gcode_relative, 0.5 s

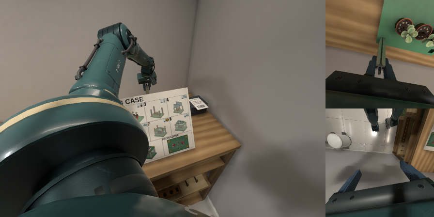R 329 -125 383, 0 0 -100, 0 100 0, 110. L 441 718 130, 10 33 -94, -95 31 0, 20. Base. Head 53 38. Camera 81 68 540, 47 62 -62, 80 -61 0

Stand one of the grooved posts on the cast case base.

T2 G91 G1 X-0.1 Y0.0 Z-5.6 A0.0 B0.0 C0.0 S0.0
